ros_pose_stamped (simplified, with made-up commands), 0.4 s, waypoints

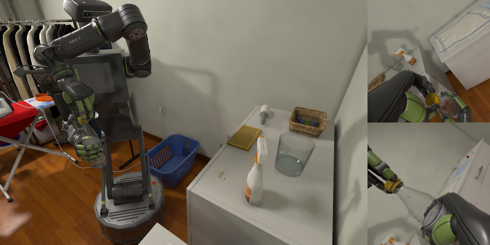R 415 52 153, 34 93 12, 93 -35 12, 10, tips 16 33 122, 22 65 124, 5 52 121, -12 58 121, -27 64 108. L 401 15 268, 0 1 -100, -64 -77 -1, 21, tips 20 -30 124, 26 -66 125, 6 -65 125, -10 -43 56, -22 -42 51. Camera 1033 276 562, -86 13 -49, 17 99 -3
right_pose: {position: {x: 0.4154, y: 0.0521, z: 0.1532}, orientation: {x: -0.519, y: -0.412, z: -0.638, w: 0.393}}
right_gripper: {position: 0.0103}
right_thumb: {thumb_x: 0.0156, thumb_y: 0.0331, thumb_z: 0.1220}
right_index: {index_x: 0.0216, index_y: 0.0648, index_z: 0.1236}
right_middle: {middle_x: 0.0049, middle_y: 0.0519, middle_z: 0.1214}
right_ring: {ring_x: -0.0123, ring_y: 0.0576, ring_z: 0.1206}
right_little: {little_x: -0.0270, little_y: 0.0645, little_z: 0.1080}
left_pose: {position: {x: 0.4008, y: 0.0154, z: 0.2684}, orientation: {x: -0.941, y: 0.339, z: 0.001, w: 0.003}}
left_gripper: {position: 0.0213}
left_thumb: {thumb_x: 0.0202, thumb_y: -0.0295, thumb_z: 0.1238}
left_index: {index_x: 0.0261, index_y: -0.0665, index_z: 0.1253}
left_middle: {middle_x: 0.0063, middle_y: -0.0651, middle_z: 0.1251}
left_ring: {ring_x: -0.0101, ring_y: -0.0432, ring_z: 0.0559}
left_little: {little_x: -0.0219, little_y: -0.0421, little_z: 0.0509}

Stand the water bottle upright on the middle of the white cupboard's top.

right_pose: {position: {x: 0.4158, y: 0.0529, z: 0.1533}, orientation: {x: -0.516, y: -0.415, z: -0.635, w: 0.398}}
right_gripper: {position: 0.0161}
right_thumb: {thumb_x: 0.0159, thumb_y: 0.0293, thumb_z: 0.1222}
right_index: {index_x: 0.0214, index_y: 0.0686, index_z: 0.1237}
right_middle: {middle_x: 0.0049, middle_y: 0.0558, middle_z: 0.1213}
right_ring: {ring_x: -0.0123, ring_y: 0.0616, ring_z: 0.1205}
right_little: {little_x: -0.0273, little_y: 0.0678, little_z: 0.1083}
left_pose: {position: {x: 0.4013, y: 0.0151, z: 0.2696}, orientation: {x: -0.938, y: 0.346, z: 0.001, w: 0.002}}
left_gripper: {position: 0.0066}
left_thumb: {thumb_x: 0.0100, thumb_y: -0.0673, thumb_z: 0.1048}
left_index: {index_x: 0.0221, index_y: -0.0467, index_z: 0.1184}
left_middle: {middle_x: 0.0057, middle_y: -0.0468, middle_z: 0.1168}
left_ring: {ring_x: -0.0103, ring_y: -0.0435, ring_z: 0.0557}
left_little: {little_x: -0.0215, little_y: -0.0421, little_z: 0.0509}
